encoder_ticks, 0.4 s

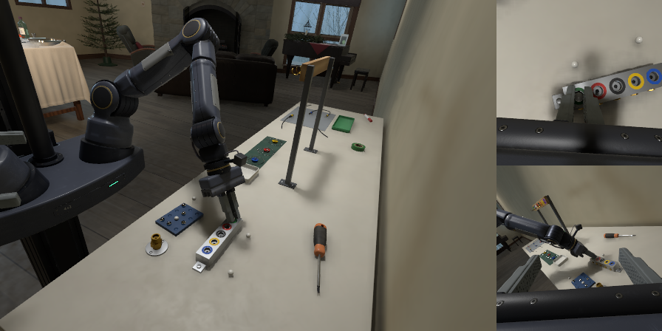R joints 44 2 1 131 71 81 56, 362 -217 279, 57 82 -7, 75 -56 -36, 110. L joints 13 47 27 104 92 -28 57, 565 110 44, 48 -16 -86, -32 -95 0, 11. Torso joints 534. Camera 797 -365 493, -34 80 -49, 89 44 9
2553,2069,2055,3541,2854,2966,2686,110,2191,2579,2355,3232,3098,1727,2699,11,534

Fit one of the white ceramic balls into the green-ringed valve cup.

2553,2069,2055,3541,2855,2966,2686,110,2191,2578,2355,3232,3100,1727,2698,26,534
